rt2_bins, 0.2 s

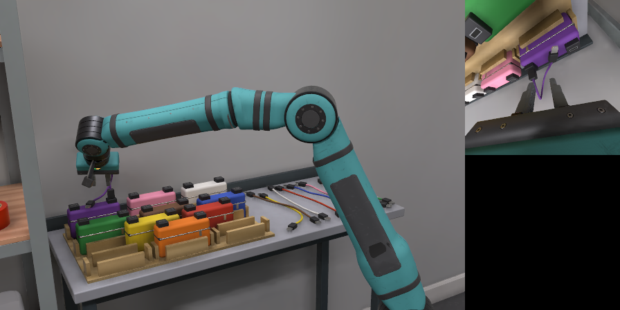R 843 368 171, 55 -36 -75, 61 79 6, 30. Base. Camera -442 1144 645, 67 -69 -27, -72 -69 -3

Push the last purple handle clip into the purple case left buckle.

0 140 137 123 142 151 100 186 128 128 128
